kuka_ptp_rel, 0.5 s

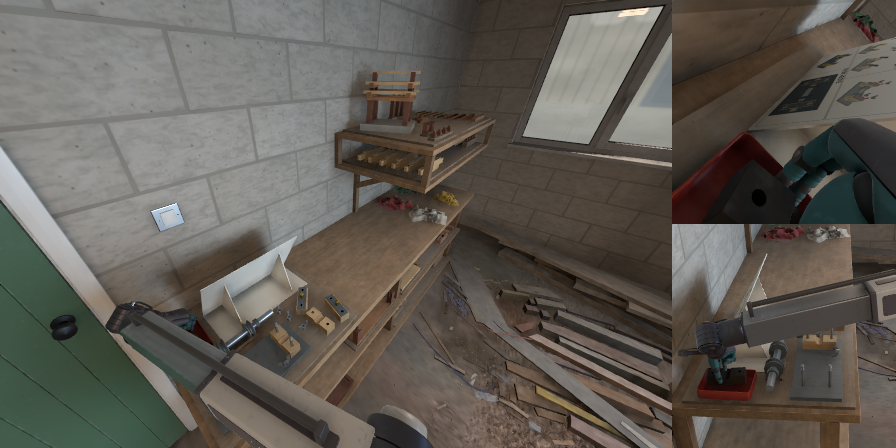R joints -24 82 319 -36 -90 99, 812 216 868, -4 -1 -100, 28 -96 0, 39, tips 15 16 122, 24 69 123, 7 69 123, -8 28 64, -17 31 56. Torso joints 683. Base. Camera 25 116 1684, 66 -53 -53, -62 -78 0

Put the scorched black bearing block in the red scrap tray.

PTP_REL {A1 0.07, A2 -1.19, A3 0.9, A4 0.08, A5 1.35, A6 0.86}
GRIP(23.5)
SET_thumb({thumb_x 0.9, thumb_y 0.4, thumb_z -0.1})
SET_ring({ring_x 0.1, ring_y 0.9, ring_z 0.2})
